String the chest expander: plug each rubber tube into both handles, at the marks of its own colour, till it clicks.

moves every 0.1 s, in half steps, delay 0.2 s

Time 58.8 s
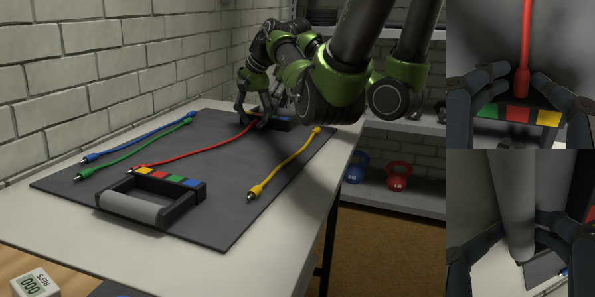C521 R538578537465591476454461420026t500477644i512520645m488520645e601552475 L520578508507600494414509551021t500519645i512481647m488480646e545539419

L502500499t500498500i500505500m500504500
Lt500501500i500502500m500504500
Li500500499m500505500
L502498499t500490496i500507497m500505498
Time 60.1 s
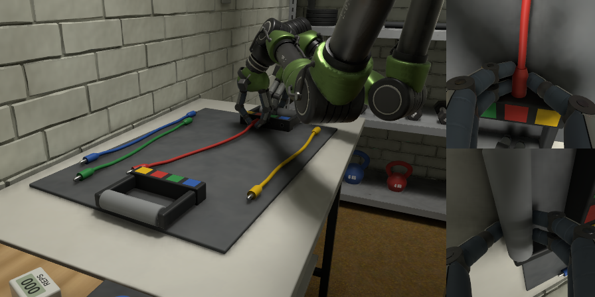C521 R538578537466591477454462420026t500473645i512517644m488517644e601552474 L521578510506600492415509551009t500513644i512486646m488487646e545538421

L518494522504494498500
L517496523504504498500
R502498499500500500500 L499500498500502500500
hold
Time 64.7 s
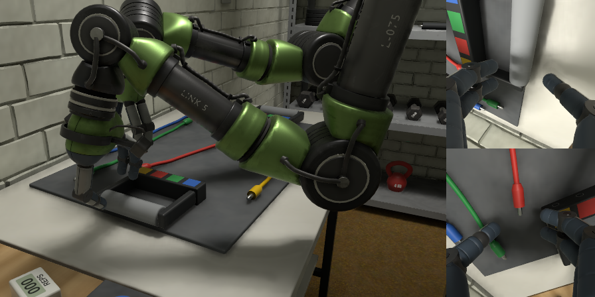C521 R452565433501600499567499426046t500468645i512530647m488530646e544525447 L454567390503590543456540420051t500535645i512466647m488466647e536551373

R505498504
L504498503
hold
hold
hold
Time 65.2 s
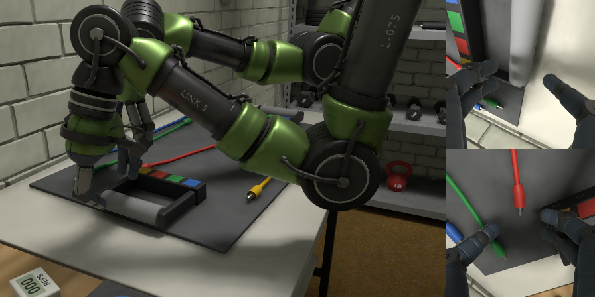C521 R452565433501600499567499426046t500468645i512530647m488530646e545526447 L454567390503590543456540420051t500535645i512466647m488466647e536551373

R514506513t500504500i500496500m500496500
R524516524t500510500i500495500m500491500
R528538528i500495500m500496500
R525558525501500502500t500504500i500495500m500496500
R516562517t500503500i500495500m500496500
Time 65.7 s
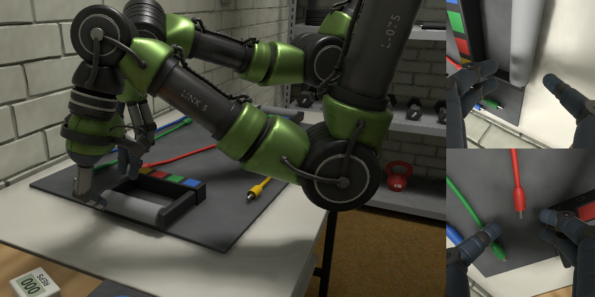C521 R454566435501600499567499426040t500471645i512528647m488528646e546527448 L454567390503590544456540420051t500535645i512466647m488466647e536551373

R509554509t500503499i500497499m500497499
R504538503t500517494i500488496m500488496
R503526501t500504499i500496499m500497499
R503514501t500513495i500488497m500489497
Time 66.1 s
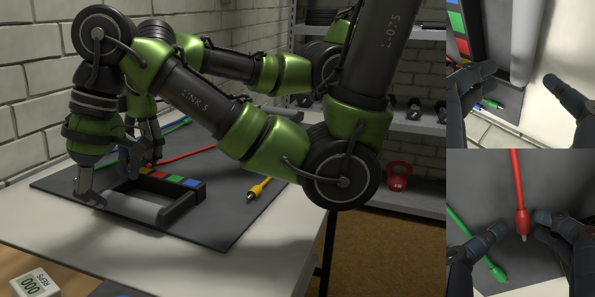C521 R456575438500600499567499426028t500477645i512523646m488522646e550531450 L454567391503590543456540420051t500535645i512466647m488466647e536551373

Rt500491503i500504502m500504502
Ri500505502m500505503
Rt500489504i500507503m500507503
Rt500495502i500504501m500504501
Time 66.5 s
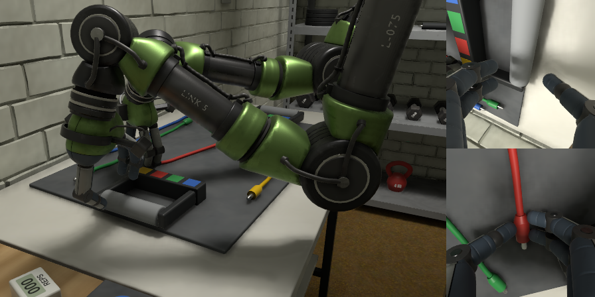C521 R456579438500600499567499426016t500484643i512517645m488517645e551532450 L454567390503590543456540420051t500535645i512466647m488466647e536551373

Rt500499501i500501500m500501500
R504498498t500505500i500494500m500494500 Lt500496499i500503499m500503499
R505500497i500495500m500495500 Lt500483496i500514497m500513498
Rt500506500i500495500m500495500 Lt500495499i500504499m500504499
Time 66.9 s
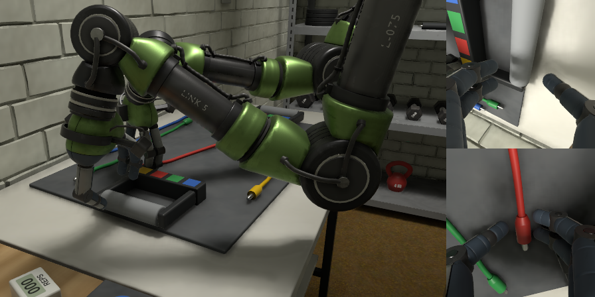C521 R456579438500600499567499426028t500477646i512522647m488522647e551532450 L454567391503590543456540420051t500535645i512466647m488466647e536551373

R506502499t500505500i500494500m500494500 Lt500481495i500516497m500515497
R504502500t500505500 Lt500506502i500496501m500497501
Rt500506500i500495500m500494500
R504504500t500502499i500499499m500499499 Li500492502
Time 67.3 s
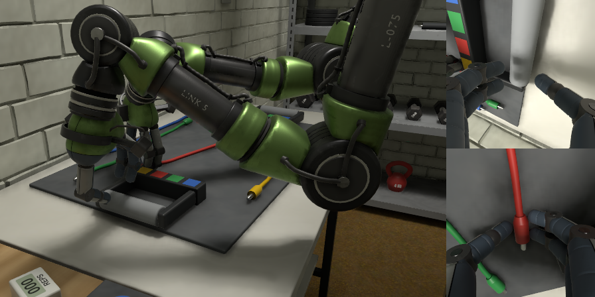C521 R457579438500600499567500426017t500482646i512516647m488516647e551532450 L454567391503590543456540420033t500524643i512475645m488474645e536551373

Rt500517492i500488495m500488495
R504498500t500531482i500476488m500477488 L502502504
R504482500t500539473i500469482m500469482 L505512509
R512454501499492498500t500537475 L508526516
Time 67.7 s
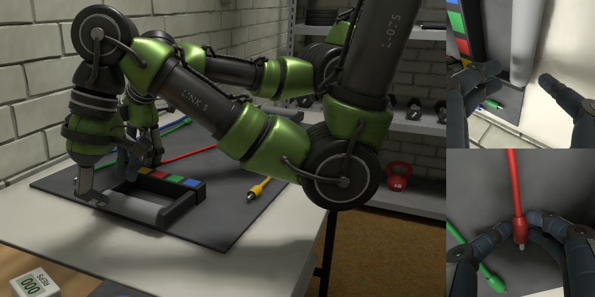C521 R457579438500600500567500426013t500484646i512514647m488514647e551532450 L454567391503590543456540420041t500530645i512471646m488471646e536551373

R524420503497480495500t500535476i500468482 L513542520
R552418500494466494500t500530482i500471485m500472486 L514548522
R583446490494458492500t500525486i500476488m500476488 L511542517
R597492478495458491500t500526486i500475488 L508530511
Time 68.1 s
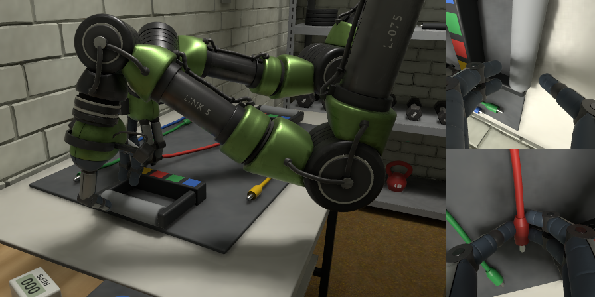C521 R459572438502600499572498430009t500487643i512513646m488513646e553533451 L455572393503590543456540420042t500530645i512471647m488471646e540551373

R591534470495460491500t500530482i500472485m500473486 L506514506
R566554470496468493500t500533479i500469483m500470484
R537558476497480495500t500529483i500473485m500474486
R517544484t500525487i500476488m500477489
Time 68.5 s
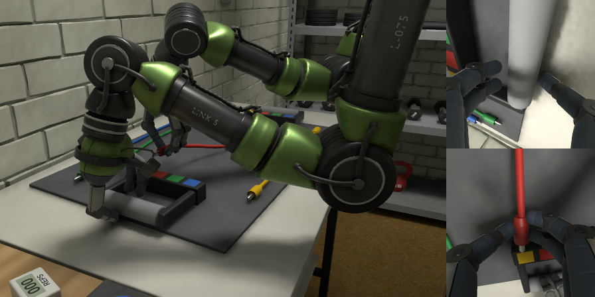C521 R471569435506600497584494446010t500487644i512513646m488513646e561539453 L456577395503590543456540420042t500530645i512471647m488471646e542551373

R505526493499496498500
hold
hold
hold
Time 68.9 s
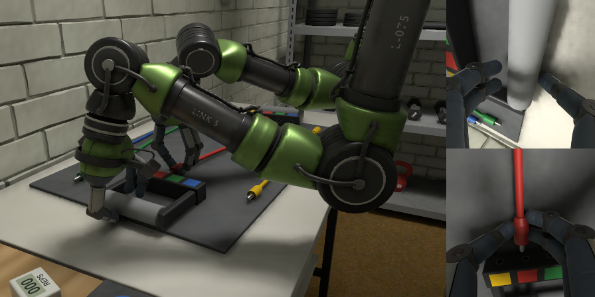C521 R476577432508600496588491454010t500487644i512513646m488513646e566541453 L456577395503590543456540420042t500530645i512471647m488471646e542551373

hold
R501498493500498500500 L504498495t500496500i500505500m500504500
R500498487500496500500 L505498493
R498498483 L507498492t500496500i500505500m500504500
R496498484 L504500495t500496500i500505500m500504500
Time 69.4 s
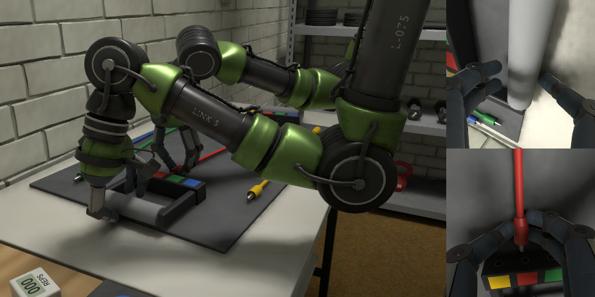C521 R476578431509600496589491455010t500487644i512513646m488513646e566541453 L456577395503590543456540420041t500530645i512471647m488471646e542551373

R492498481 Lt500496500i500505500m500504500
R491498478 Lt500496500i500501500m500504500
R489498474 Lt500501500m500499500
R488498473 L503502501496500502500t500485495i500513496m500511497
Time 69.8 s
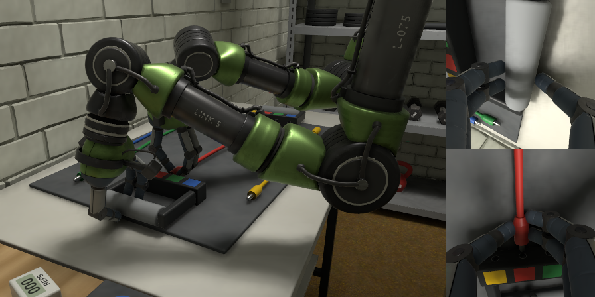C521 R475578429509600497589491456010t500487644i512513646m488513646e565541452 L457577394503590544456540420032t500525645i512476647m488476646e543551373

R486498473t500524488 L506502508t500471486i500525490m500523491
R485498472t500528485i500472485m500474486 L510502515t500460477i500533485m500532486
R484498470499496503500t500531482i500470483m500471484 L514500522i500530486m500529487
R486498469499494503500t500534478i500467480m500468482 L517500527i500529487m500527488
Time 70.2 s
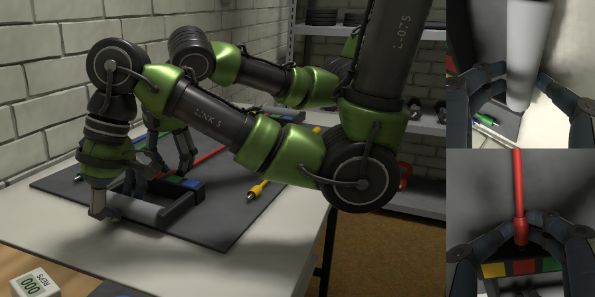C521 R473578425509600497589491456010t500487644i512514646m488513646e562538449 L457577394502591542455539419027t500524645i512479646m488479645e543552373

R489498470497500504500t500536476i500469482m500470483 L518500529t500459477i500528487m500526488
R490498473498506501500 L517502527
R491498475496504502500t500535476
R491498475496496502500
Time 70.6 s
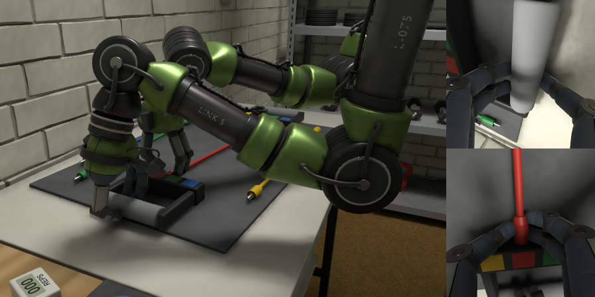C521 R471578423509600498590491457009t500487644i512514646m488513646e560538449 L457577395501591541456537418027t500529645i512485645m488485644e544552373

hold
R493498479496498505500 L512504519
R498498488 L507504510
R503498496 L502504499
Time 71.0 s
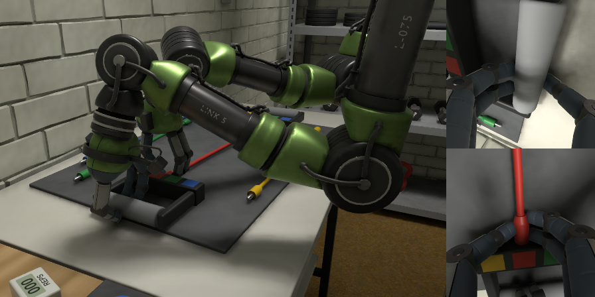C521 R471578423510599498590490457009t500487643i512514646m488513646e560537448 L458577395501592540456536418027t500532645i512488644m488488643e544552373

R506498503496500502500 L499504494
R508498507 L497502490
R508498507
Lt500459479i500529485m500528487
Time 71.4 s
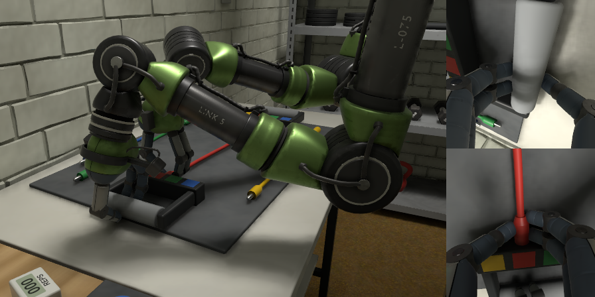C521 R471578423508600497590491456009t500487643i512514646m488513646e561538449 L457577394502591541456537419026t500528644i512485645m488485644e544552373

Rt500531481i500472486m500473486
Rt500528483i500474487m500475487 Lt500462480i500532484m500531485
Rt500532480i500471485m500472485
Rt500535477i500468483m500469483
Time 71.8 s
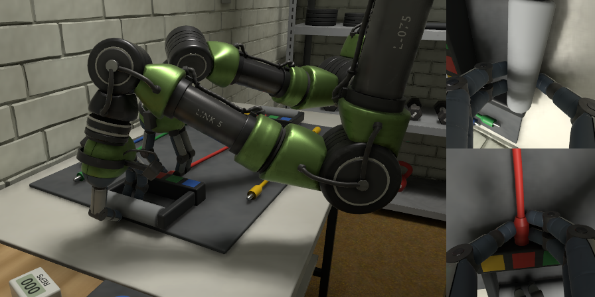C521 R472577424508600496590491457009t500487643i512514646m488514646e562539449 L457578394503590543455539420026t500524644i512481645m488481645e543552373

Rt500519490i500483493m500483493 L501498497t500479492i500517493m500516494
Rt500499500i500499500m500499500 Lt500499500i500501500m500501500
R503486505t500498500i500501500m500501500 L500498496t500501500i500499500m500499500
R503470505t500498500i500503500m500503500 Lt500503500i500498500m500498500
R486448512501500502500t500498500i500504500m500504500 L504496495t500504500i500498500m500498500
R463430520503500505500t500492501i500509500m500509500 L512496493t500509500i500490500m500491500
R431426528505500509500t500485502i500514500m500514500 L525496487t500508501i500488500m500488501
